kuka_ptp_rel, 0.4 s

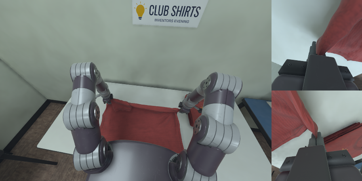R joints 15 37 20 101 0 12 -90, 462 -293 117, 15 -4 -99, 96 -24 16, 6. L joints 17 35 25 98 1 14 -91, 460 307 115, 15 4 -99, -95 -28 -15, 8. Torso joints 731. Base. Camera 19 11 843, 64 9 -77, 15 -99 0

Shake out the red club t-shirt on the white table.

R: PTP_REL {A1 -1.29, A2 6.93, A3 -1.40, A4 -8.07, A5 -0.51, A6 0.51, A7 -0.96}
R: GRIP(4.0)
L: PTP_REL {A1 -1.69, A2 8.48, A3 -2.34, A4 -9.78, A5 -0.16, A6 1.54, A7 -1.71}
L: GRIP(6.1)
